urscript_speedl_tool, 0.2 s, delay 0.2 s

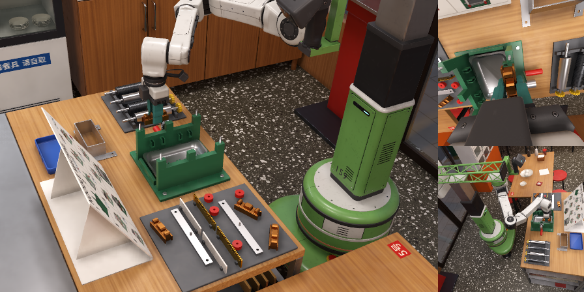R -135 970 1381, 0 100 -1, -49 1 87, 25. Base. Camera 1953, 4 61 79, 100 -6 0

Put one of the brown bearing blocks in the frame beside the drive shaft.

speedl(in_tool([-0.001, 0.003, 0.019, 0.00, 0.00, 0.00]), a=5)
rq_move(254)
set_base([0.000, 0.000, 0.00])
